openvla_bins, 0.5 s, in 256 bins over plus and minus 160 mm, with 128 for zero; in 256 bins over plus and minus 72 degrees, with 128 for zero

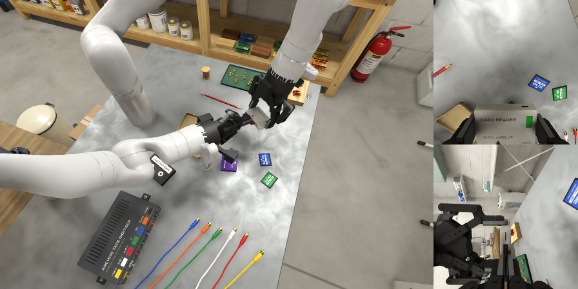R 74 -65 613, 83 -34 45, -19 58 79, 3. L 128 -86 624, -23 60 77, 53 74 -41, 69. Camera 647, -3 -47 -88

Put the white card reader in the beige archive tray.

121 132 124 128 128 128 0 128 128 128 128 128 128 178
